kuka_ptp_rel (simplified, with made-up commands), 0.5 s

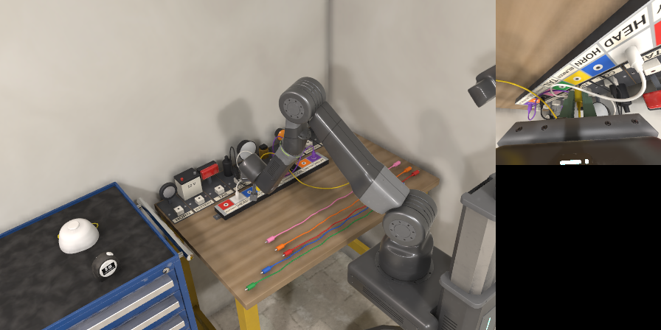R joints -21 55 94 -82 37 132, 667 78 70, 52 -44 -73, 64 77 0, 13. Torso joints 465. Base. Camera -547 873 1205, 68 -42 -59, -58 -81 -9

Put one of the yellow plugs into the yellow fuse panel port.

PTP_REL {A1 0.52, A2 1.97, A3 -0.12, A4 -2.88, A5 -0.49, A6 3.02}
GRIP(0.0)
